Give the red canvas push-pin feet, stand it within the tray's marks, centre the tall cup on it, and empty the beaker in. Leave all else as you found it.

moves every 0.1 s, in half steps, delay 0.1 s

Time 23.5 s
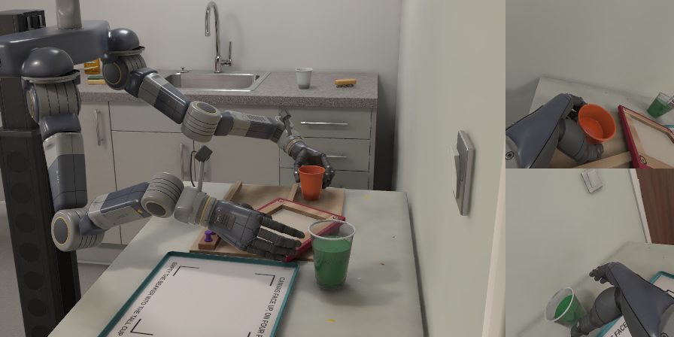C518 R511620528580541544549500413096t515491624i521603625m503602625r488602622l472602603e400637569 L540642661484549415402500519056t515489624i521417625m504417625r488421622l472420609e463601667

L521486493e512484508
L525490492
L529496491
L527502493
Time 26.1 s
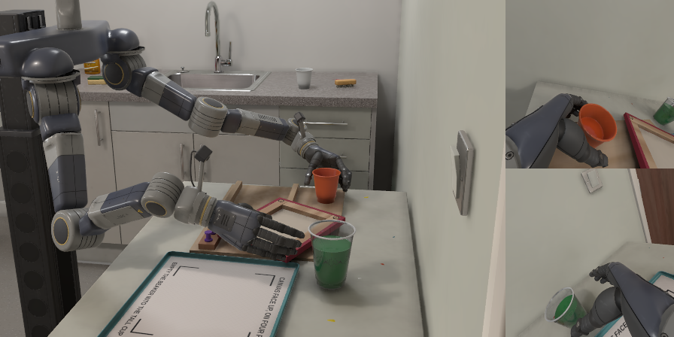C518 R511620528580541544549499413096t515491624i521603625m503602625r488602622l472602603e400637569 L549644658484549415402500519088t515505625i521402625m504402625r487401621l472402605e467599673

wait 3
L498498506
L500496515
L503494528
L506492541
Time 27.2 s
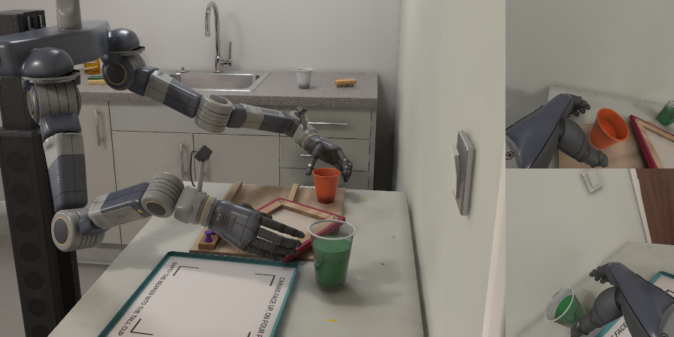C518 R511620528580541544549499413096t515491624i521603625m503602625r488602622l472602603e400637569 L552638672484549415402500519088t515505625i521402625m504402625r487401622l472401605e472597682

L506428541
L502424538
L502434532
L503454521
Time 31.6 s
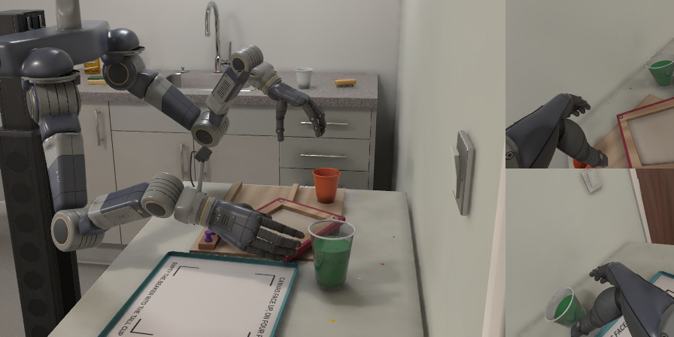C518 R511620528580541544549500413096t515491624i521603625m503602625r488602622l472602603e400637569 L525605629516598487412520543088t515505625i521402625m504401625r487401622l472401605e467614698

L430548454510518503500e497506505
L434546461509514505500e498504506
L440542469507514504500e499502504
L448536478505512503500e497504503
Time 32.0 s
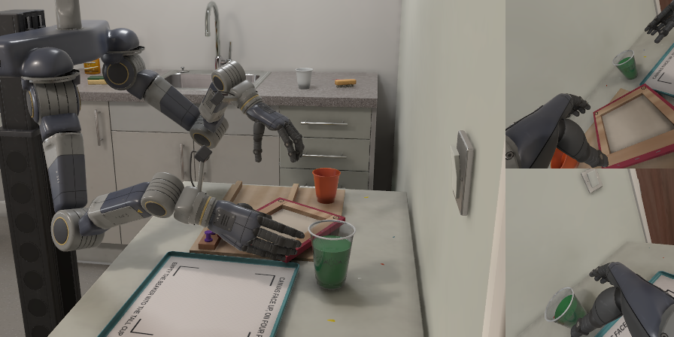C518 R511620528580541545549500413096t515491624i521603625m503602625r488602622l472602603e400637569 L510616619513599493418515555088t515505625i521402625m504401625r487401622l472401605e466615699

L455530484505510503500e498504501
L464524488505508503500e499502502
L473518493503506503500e499502502
L482510497e499502502
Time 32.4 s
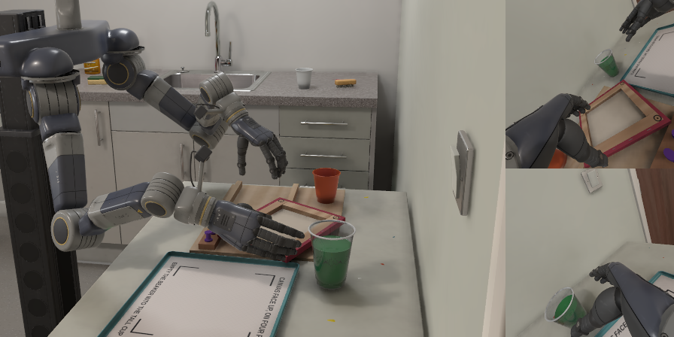C518 R511620528580541544549500413096t515491624i521603625m503602625r488602622l472602603e400637569 L501622615510599496422510562088t515505625i521402625m504401625r487401622l472401605e466616700

L492504500
hold
hold
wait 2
Lt500502500i501497500m500499500r500510500l500503501
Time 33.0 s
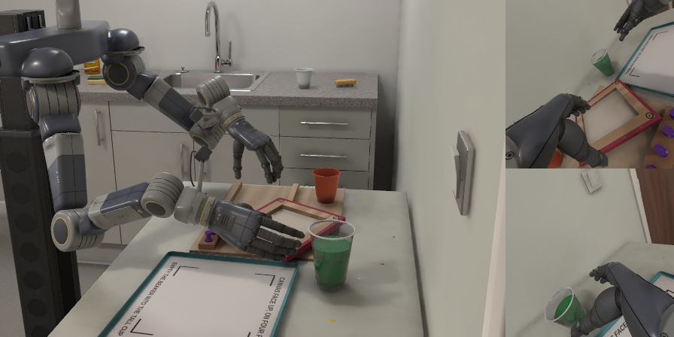C518 R511620528580541544549500413096t515491624i521603625m503602625r488602622l472602603e400637569 L499624614510599496422510562088t515505625i521402625m504401625r487401622l472401605e466616700

Lt500504499i502495500m501496500r500532492l502521505
Lt500506499i502494499m502494500r502555466l506550494
Lt500505499i502496499m502493500r503546450l507557467
Lr502524459l505536454
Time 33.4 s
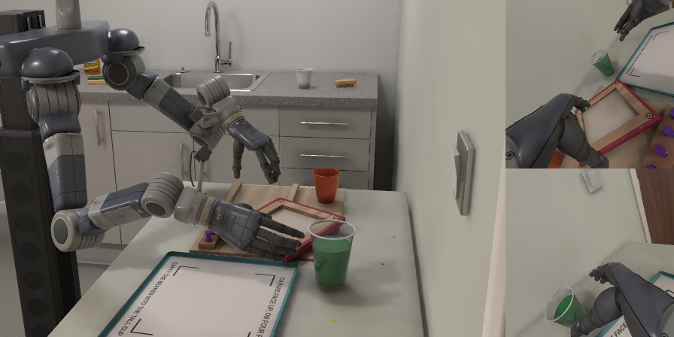C518 R511620528580541544549500413096t515491624i521603625m503602625r488602622l472602603e400637569 L499624614510599496422510562096t515511623i523395624m506396626r489456590l478451599e466616700

Ll501510463
Ll500499486
Lr500500498l501500496
Lr500500498l501500498
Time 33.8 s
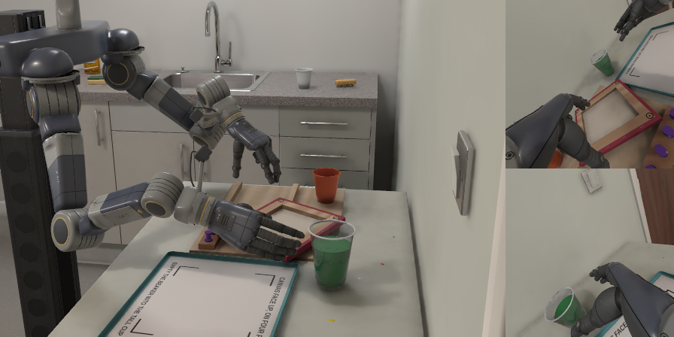C518 R511620528580541544549500413096t515491624i521603625m503602625r488602622l472602603e400637569 L499624614510599496422510562096t515512623i524394624m506393626r490461570l479462563e466616700

hold
Lr500500498
Lr500500498l500500499
Rm501499500
Rt500499500i498501500m500483498r500491501l500497501
Rt500498499i496502499m501454481r500466494l502476506 Lr500499499l500499499
Rt500497499i495502499m502449462r502442469l506447494
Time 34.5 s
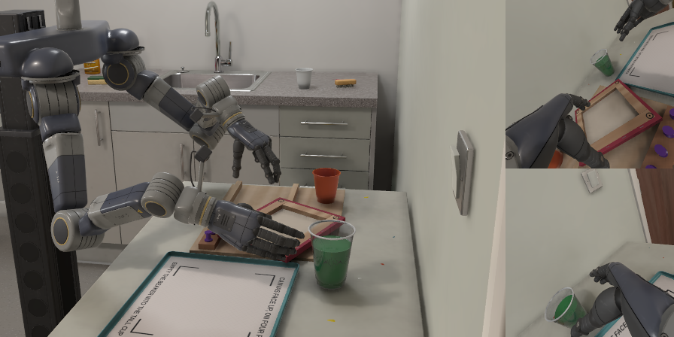C518 R511620528580541544549500413091t515491624i520603625m504591624r488597622l472600605e400637569 L499624614510599496422510562096t515512623i524394624m506393626r490461568l479462560e466616700

Rt500497499m502463458r502450451l507441467 Lr500499499
Ri498503499m502485472r502475453l504463455
Rr501495474l501490465
Rm500498493l500501486
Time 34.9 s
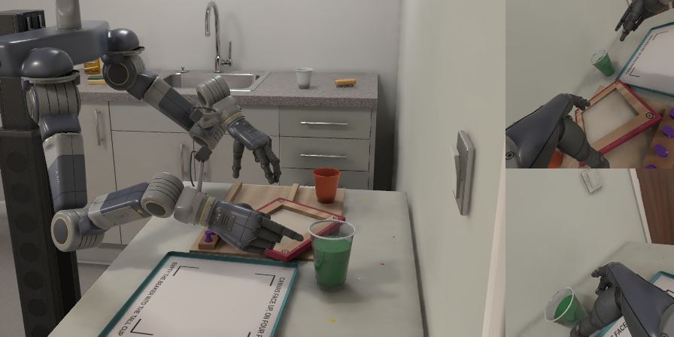C518 R511620528580541544549500413072t515488623i516605624m506544581r490540571l479537570e400637569 L499624614510599496422510562096t515512623i524394624m506393626r490460567l479461560e466616700

Rm500500495l501500496
Rr500500498l501500498
Rl501500498
Rm500500499r500500499
R497498505t500511502i499494502l500501498 Lt500490501i500510501m500506500
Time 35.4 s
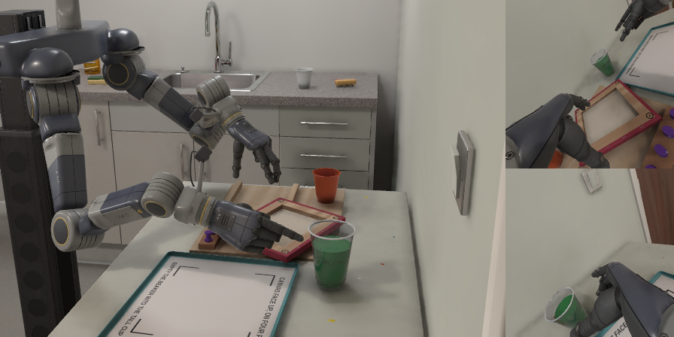C518 R511620528580541544549500413072t515487623i516605624m506544575r490540566l479538561e400637569 L499624614510599496422510562096t515512623i524394624m506393626r490460567l479461560e466616700

R489496510498496501500t500517501i499488501 L497500503t500484501i500516501m500512500
R481494518497492505500t500515501i500488501 L497504503t500485501i500514501m500511500
R467490530494486509500t500511500i500490500 L499508502t500488500i500512500m500511500
R456490542489482510500t500513500i500490500e478502498 L499510502t500487500i500512500m500512500
